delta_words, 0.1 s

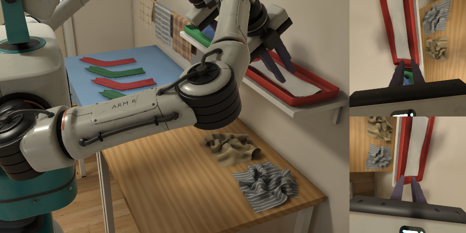R 269 384 883, 55 78 29, 72 -62 30, 22. L 180 384 1096, 59 78 20, -72 62 -31, 22. Base. Camera 1554, 0 50 87, 100 0 0

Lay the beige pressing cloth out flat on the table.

R left 2 up 2 near 1 tipaway 0 L left 2 up 2 tipaway 0 B500500500
